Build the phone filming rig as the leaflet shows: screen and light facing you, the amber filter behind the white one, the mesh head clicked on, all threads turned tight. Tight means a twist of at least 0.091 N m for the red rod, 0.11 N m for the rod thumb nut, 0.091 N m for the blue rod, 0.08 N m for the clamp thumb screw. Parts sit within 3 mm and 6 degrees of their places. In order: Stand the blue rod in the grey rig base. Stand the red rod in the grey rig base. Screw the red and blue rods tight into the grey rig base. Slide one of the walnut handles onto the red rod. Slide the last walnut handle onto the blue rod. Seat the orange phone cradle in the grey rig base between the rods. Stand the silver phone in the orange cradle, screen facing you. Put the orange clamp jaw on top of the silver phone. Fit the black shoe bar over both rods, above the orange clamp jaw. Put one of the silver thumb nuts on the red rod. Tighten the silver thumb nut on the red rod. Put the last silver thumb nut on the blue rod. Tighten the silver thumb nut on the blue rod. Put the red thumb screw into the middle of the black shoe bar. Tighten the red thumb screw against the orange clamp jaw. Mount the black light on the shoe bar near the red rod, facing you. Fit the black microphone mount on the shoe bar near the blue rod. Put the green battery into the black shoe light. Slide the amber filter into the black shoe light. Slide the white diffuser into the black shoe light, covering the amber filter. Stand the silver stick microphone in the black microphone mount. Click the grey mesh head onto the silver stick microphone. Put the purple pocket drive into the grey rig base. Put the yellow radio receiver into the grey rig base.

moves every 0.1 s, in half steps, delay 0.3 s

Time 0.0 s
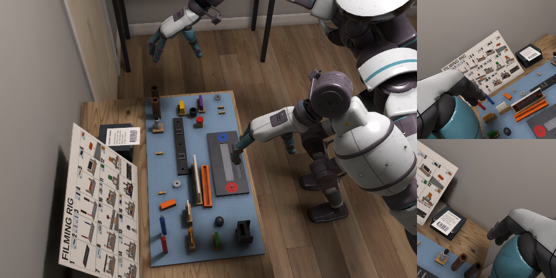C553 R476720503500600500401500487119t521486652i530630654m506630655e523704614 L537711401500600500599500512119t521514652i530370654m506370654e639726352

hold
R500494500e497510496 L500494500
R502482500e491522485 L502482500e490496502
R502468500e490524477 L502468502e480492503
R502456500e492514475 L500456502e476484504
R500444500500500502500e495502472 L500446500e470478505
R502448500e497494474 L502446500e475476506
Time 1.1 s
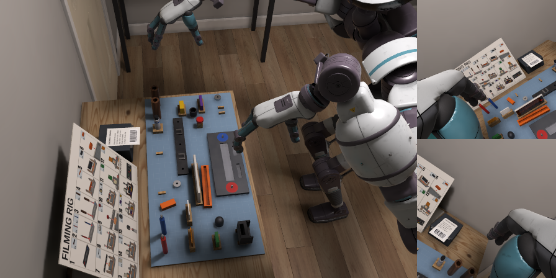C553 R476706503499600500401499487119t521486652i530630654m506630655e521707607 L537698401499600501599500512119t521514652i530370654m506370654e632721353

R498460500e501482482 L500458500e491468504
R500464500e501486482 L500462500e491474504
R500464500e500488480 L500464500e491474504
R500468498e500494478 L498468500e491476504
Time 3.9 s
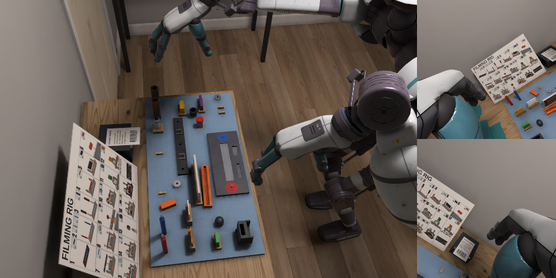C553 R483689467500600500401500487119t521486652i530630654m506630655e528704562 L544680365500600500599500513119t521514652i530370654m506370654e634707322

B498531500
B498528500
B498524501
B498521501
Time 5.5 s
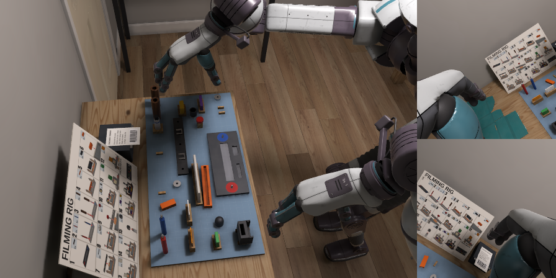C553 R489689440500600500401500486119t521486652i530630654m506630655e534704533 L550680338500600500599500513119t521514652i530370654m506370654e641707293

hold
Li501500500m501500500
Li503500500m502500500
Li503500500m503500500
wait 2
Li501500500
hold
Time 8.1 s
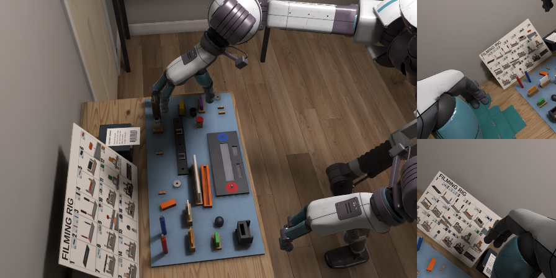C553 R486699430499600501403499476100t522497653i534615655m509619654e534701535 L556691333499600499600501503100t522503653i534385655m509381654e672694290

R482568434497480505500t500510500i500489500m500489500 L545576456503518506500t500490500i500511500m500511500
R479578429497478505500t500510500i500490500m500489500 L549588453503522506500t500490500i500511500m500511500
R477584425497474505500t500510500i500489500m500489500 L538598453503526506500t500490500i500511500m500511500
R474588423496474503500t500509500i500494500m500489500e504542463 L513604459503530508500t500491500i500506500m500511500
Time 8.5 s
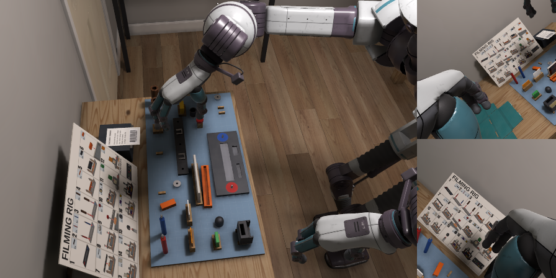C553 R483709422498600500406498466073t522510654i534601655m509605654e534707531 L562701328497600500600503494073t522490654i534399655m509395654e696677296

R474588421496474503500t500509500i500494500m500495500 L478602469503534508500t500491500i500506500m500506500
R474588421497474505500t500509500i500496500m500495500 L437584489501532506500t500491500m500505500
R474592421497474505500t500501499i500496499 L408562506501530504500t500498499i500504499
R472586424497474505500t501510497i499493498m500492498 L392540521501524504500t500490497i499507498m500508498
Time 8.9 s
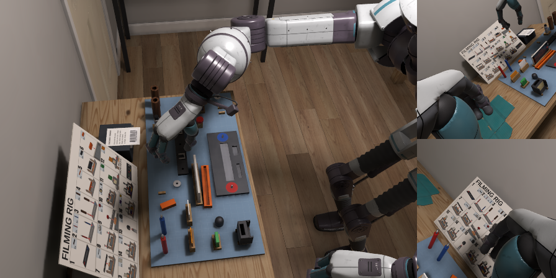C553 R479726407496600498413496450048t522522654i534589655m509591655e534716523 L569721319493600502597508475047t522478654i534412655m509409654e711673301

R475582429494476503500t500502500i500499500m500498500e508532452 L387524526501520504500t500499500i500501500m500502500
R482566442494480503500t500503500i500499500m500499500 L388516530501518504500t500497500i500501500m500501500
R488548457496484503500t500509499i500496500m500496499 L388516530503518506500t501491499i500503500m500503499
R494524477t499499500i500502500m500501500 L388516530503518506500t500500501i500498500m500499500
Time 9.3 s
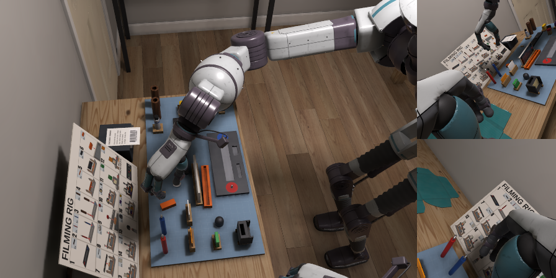C553 R473744390495600497425494435034t522529652i533583654m509585654e536724512 L552735319490599506589512455034t522470652i533417654m509415654e692685294

L388516530501518504500m500498501e375566504
L389516530501518504500e374556512
Rt500498501 L395514529501516504500e383546519
L413512524501512504500
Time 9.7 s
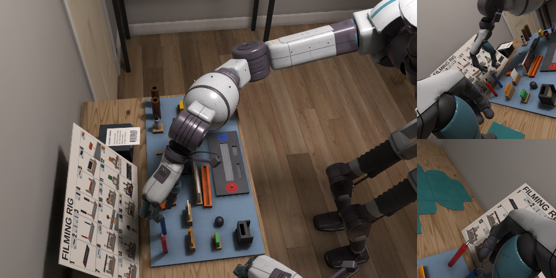C553 R470755380494600494433492426024t522537652i533580654m509581653e537728505 L528738326488599510581515444024t522463652i533420654m509418653e665701290

L436510515501510504500
L469504508
L492500501
hold
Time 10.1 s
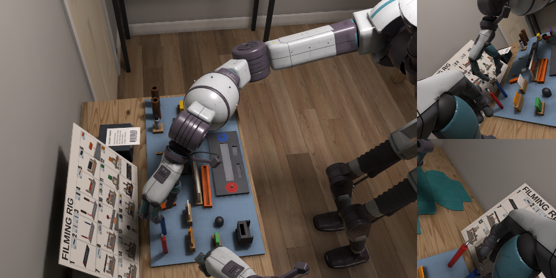C553 R470755380494600494433491427033t521531653i533584654m509585654e537728505 L504742332487598513573518434032t522468654i533416654m509415655e637713295

hold
R498520500t500502500i500499500m500499500
R498540498t500503499i501500500m501500500
R498548498t501507499i500498500m500498500
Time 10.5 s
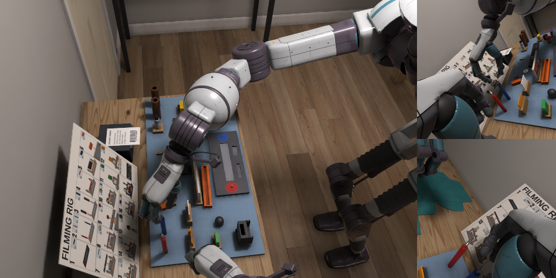C553 R470754380494600494433491427033t521531653i533584654m509585654e537728505 L502742333487598513572518433032t522468654i533416654m509415655e636713295

R500542498t500501500
R500540500t500502500i500499500m500499500
R502538500t500497500
R500522500t500498500
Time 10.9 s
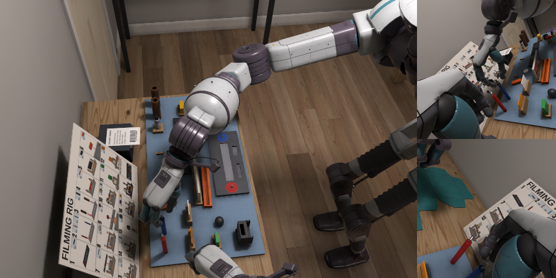C553 R470761380494600494433491427029t522535653i534584654m509584654e538731505 L502742333487598513572518433032t522468654i533416654m509415655e636713295

hold
hold
Ri500499500m500499500
Rt500503500i500496500m500496500
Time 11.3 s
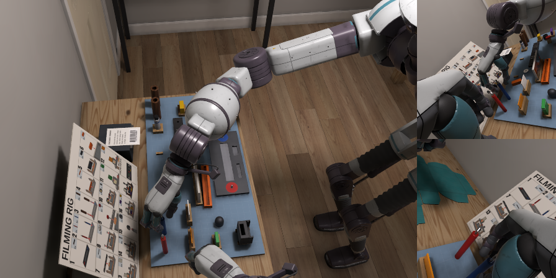C553 R470768380494600494433491427028t522534653i534583654m509583654e539735505 L502742333487598513572518433032t522468654i533416654m509415655e636713295

hold
Rt500503500i500496500m500496500
Rt500503500i500496500m500496500
Ri500496500m500496500
Rt500503500i500496500m500496500
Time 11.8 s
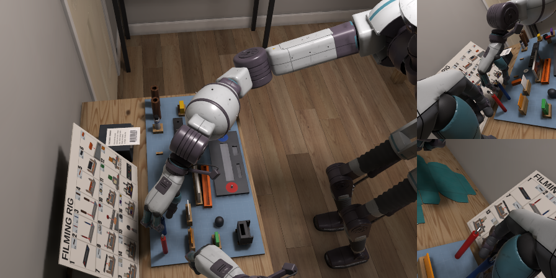C553 R470768380494600494433491427023t522536653i534579654m509579654e539735505 L502742333487598513572518433032t522468654i533416654m509415655e636713295

Rt500503500i500496500m500496500
Ri500496500m500496500
Rt499503500i500496500m500496500
Rt499503500i500495500m500496500
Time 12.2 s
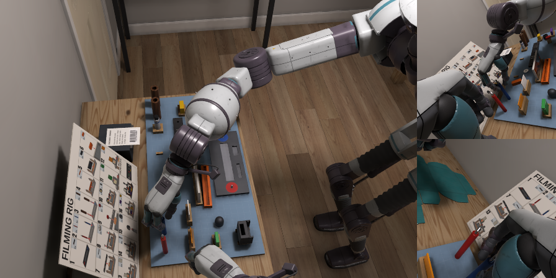C553 R470768380494600494433491427015t522539653i534574654m509575654e539735505 L502742333487598513572518433032t522468654i533416654m509415655e636713295

Rt500503500i500495500m500496500
Rt500499500i500495500m500498500
Rt500502499i499499499
Rt501507498i499499499m499498499
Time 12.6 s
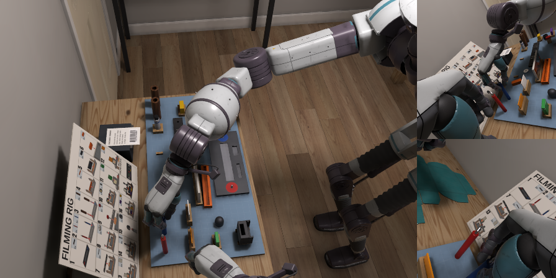C553 R470768380494600494433491427007t521542653i534570655m509570654e539735505 L502742333487598513572518433032t522468654i533416654m509415655e636713295

Rt501511497i499498498m499497498
Rt501508498
hold
hold
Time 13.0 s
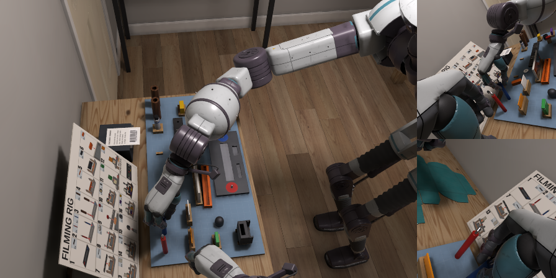C553 R470768380494600494433491427006t521543653i534569654m509569654e539735505 L502742333487598513572518433032t522468654i533416654m509415655e636713295

R500490500 L481506522498488498500
R500478500 L459514544497474496500
R500468500 L440522563497464496500
R501468506t500507498i499496499e494480509 L432524573497456496500
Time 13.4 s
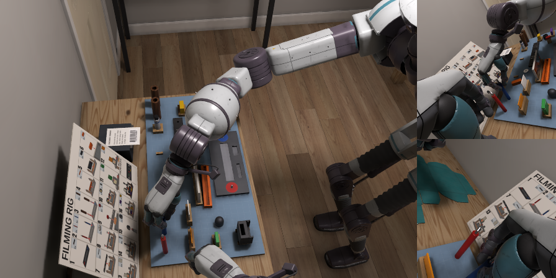C553 R470768380494600494433491427004t521544652i534568654m508569654e539735505 L502742333487598512572518434032t522468654i533416654m509415655e636713295

R516464532500494500500m500496498e493486542 L428526578497454496500
R530460564500488500500e495496576 L427524580497454496500
R542460586498486500500t501508498e499502596 L429524580495454497500e421508536
R545460594500484498500t501509497 L432522575495456497500
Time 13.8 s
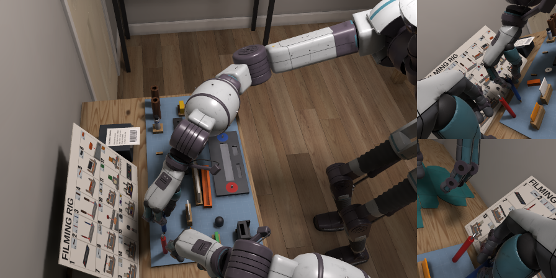C553 R470762381494600494433491426004t521544652i534568654m508569654e538733505 L489747346488599507589514456032t522468654i533416654m509415655e628715298

R548462597500482498500t501510497i499495498m500495498 L444516561498464498500
R547462595500482498500 L459516544498472500500
R547462595502484498500 L478508522498484500500
R549462595502484498500e516486593
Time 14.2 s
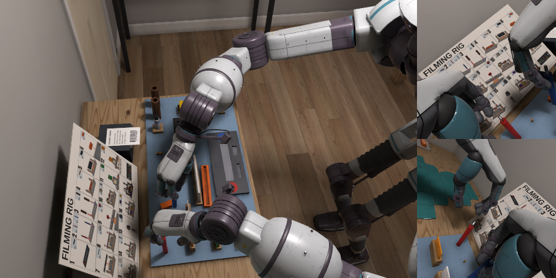C553 R479753399494600492441490420004t521544652i534568654m509569654e538732524 L475752361491600502598509485032t522468654i533416654m509415655e611717306

R549464595502482498500
R550472597501482496500 L500500502500500502500
R547500595501482496500
R545530594501482496500
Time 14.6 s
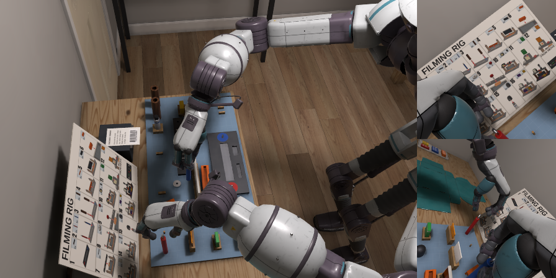C553 R490744421494599492453490413004t521544652i534568654m509569654e543731549 L471753365491600501599509495032t522468654i533416654m509415655e604719310

R545540594502484498500
R547536595502484498500e553510594
R550532597500482498500
R548530599500482498500
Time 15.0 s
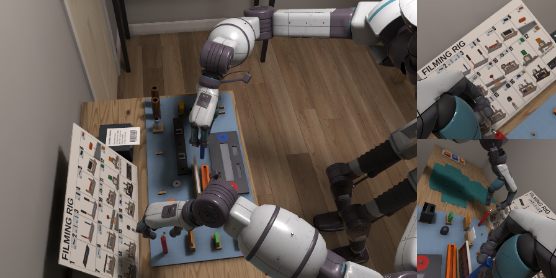C553 R499747438496600491462490408004t521544652i534568654m509569654e549733564 L471754366490600501599510495032t522468654i533416654m509415655e604719310

R548530597502482498500
R544530590501484496500
R532534567501488496500
R520536543502492498500
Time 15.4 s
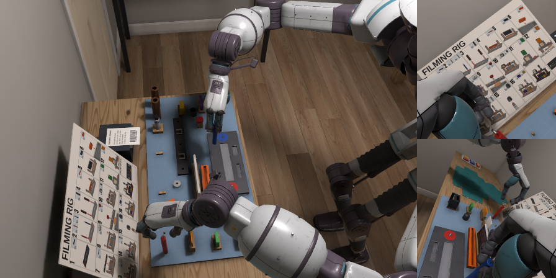C553 R509753459496600491474490404004t521544652i534568654m509569654e562735584 L471753366490600501599510495032t522468654i533416654m509415655e604719310

R509524519
R503510506t500509498i499496499
L500500498
hold
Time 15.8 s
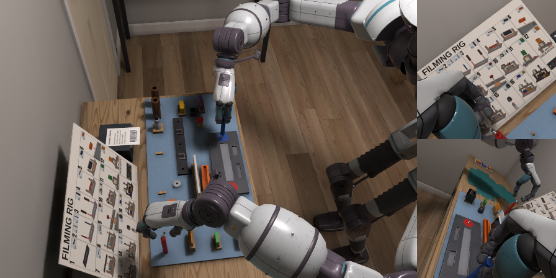C553 R516760471498600491481491402004t521544652i534568654m509569654e573736596 L471753366490600501599510495032t522468654i533416654m509415655e604719310

R500500500
R500504500504498499500
R498508500506498497500
R498510498
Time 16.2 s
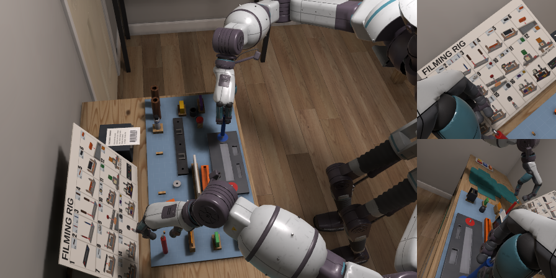C553 R516760471498600492481491402004t521544653i534568654m509569654e573736596 L471753365490600501599510495032t522468654i533416654m509415655e604719310

R500510498502500500500
R502510500
R500510500
R500510500
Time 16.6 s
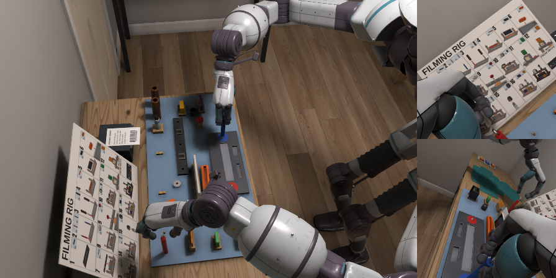C553 R516762471500600494482494402004t521544653i534568654m509569654e572736595 L471753365490600501599510495032t522468654i533416654m509415655e604719310

R500510500
Rt500510497i499494498m499493497
R500500500
hold
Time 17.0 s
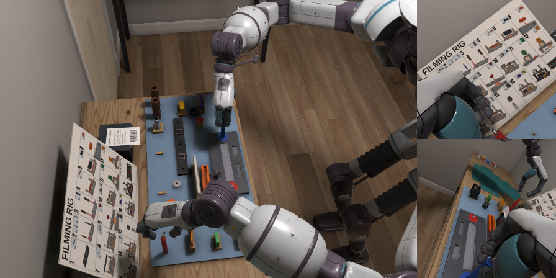C553 R516764471499600495482494402004t521545653i534568654m509569654e573737595 L471753365490600501599510495032t522468654i533416654m509415655e604719310

hold
R500500500
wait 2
L500518500t500498500i500501501m500502500
L500538502t500495499i500501500m500502499
L500548502t500499500i500502500m500502500
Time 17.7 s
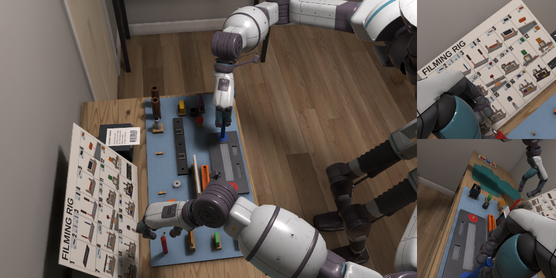C553 R516764471499600495482495402003t521545653i534567654m508569654e573737595 L471753365490600501599510495032t522468654i533416654m509415655e604719310

L500546500
L500542500
L500538500
L500524500
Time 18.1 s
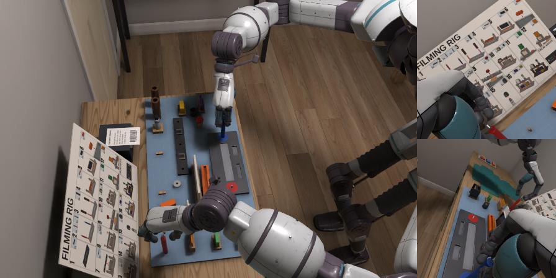C553 R516764471499600495482495402003t521545653i534567654m508569654e573737595 L471761366490600501599510495028t522466653i533417654m509417654e604722310

hold
hold
Lt500498500i500501500m500502500
Lt500494500i500505500m500505500
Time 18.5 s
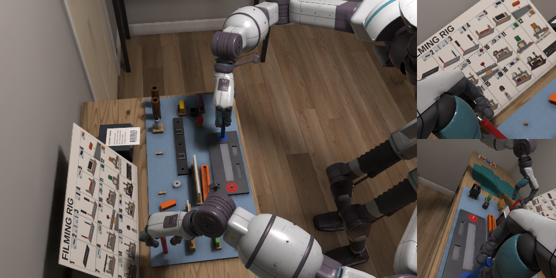C553 R516764471499600495482495402003t521545653i534567654m508569654e573737595 L471767366490600501599510495029t522467654i533418654m509418655e605725311

Lm500505500
Lt500494500i500505500m500505500
Lt500495500i500505500m500505500
Lt500495500i500505500m500505500
Lt500495500i500505500m500506500
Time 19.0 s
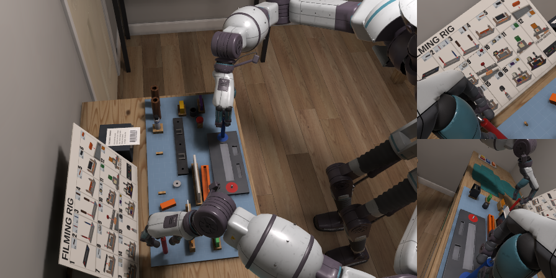C553 R516764471499600495482495402003t521545653i534567654m508569654e573737595 L471767366490600501599510495020t522462654i533421655m509422655e605725311

Lt500495500i500505500m500506500
Lt500495500i500505500m500506500
Lt500497499i500501499m500501499
Lt500493497i499503498m500502498
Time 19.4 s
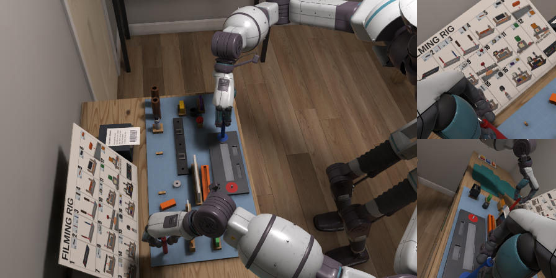C553 R516764471499600495482495402003t521545653i534567654m508569654e573737595 L471767366490600501599510495009t522456654i533427655m509428655e605725311

Lt501488496i499504498m500504497
Lt501488496i499506498m500505497
hold
Lm499505498
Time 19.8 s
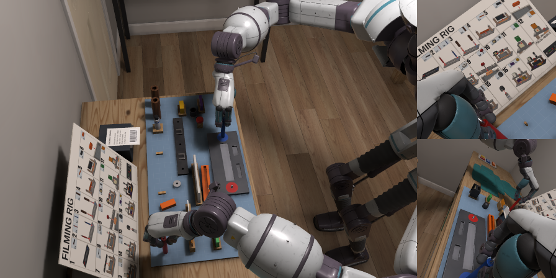C553 R516764471499600495482495402003t521545653i534567654m508569654e573737595 L471767366490600501599510495005t522455654i534428654m509430655e605725311

hold
Li498507498
L500498500
L500490500
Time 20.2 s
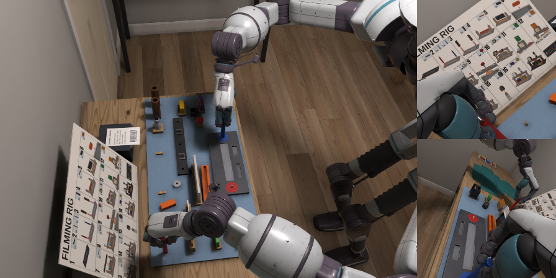C553 R516764471499600495482495402003t521545653i534567654m508569654e573737595 L471767366490600501599510495003t522453653i534428654m509431654e605725311

L500478500
L500470500
L505466505500502500500e497480496
L525460528500514500500
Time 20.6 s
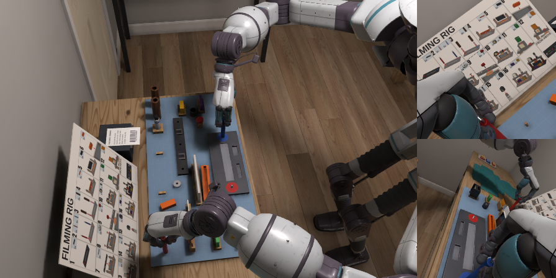C553 R516764471499600495482495402003t521545653i534567654m508569654e573737595 L471766366490600501599510495003t522453653i534428655m508432654e605725311

L550454552500526500500
L565448570500532500500
L570446577500534498500
L575454580500538498500e516480487
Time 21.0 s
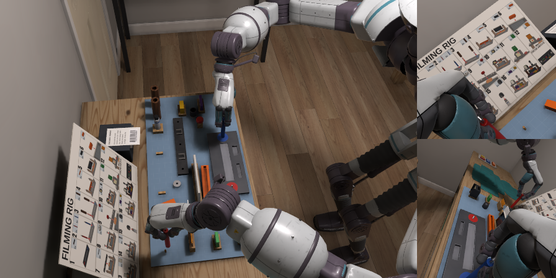C553 R516764471499600495482495402003t521545653i534567654m508569654e573737595 L476757371490599502598510485003t522453653i534428655m508432654e607721309

L577466582502540498500e514486489
L580490583502540498500e515496491
L580510585502540498500e513506494
L578524586502540498500e508514499
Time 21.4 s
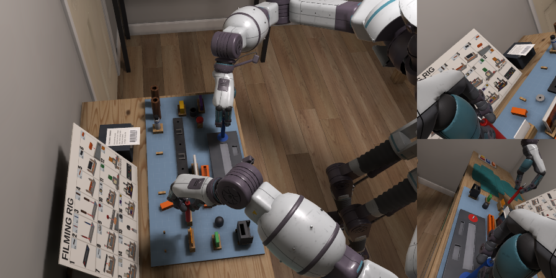C553 R516764471499600494482494402003t521545653i534567654m508569654e573737595 L490748385490600503592510463003t522453653i533429655m508432654e610718307

L578530586502540498500e504516501
L578532584502540498500e499514504
L573530581502538500500
L557536561502530498500m500503499
